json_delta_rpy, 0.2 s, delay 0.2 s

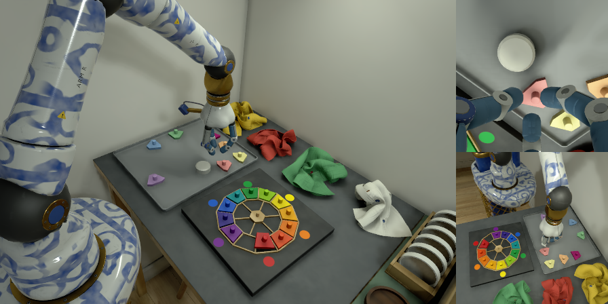R 525 -27 76, 0 -1 -100, 100 -5 0, 19, tips 0 -18 146, 15 9 147, -15 9 147. Base. Camera -47 -406 611, 67 40 -62, 55 -83 6

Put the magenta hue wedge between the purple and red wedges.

{"arm": {"position": {"x": 34.7, "y": 30.7, "z": 0.0}, "rotation": {"roll": 0.0, "pitch": -0.1, "yaw": 0.3}}}
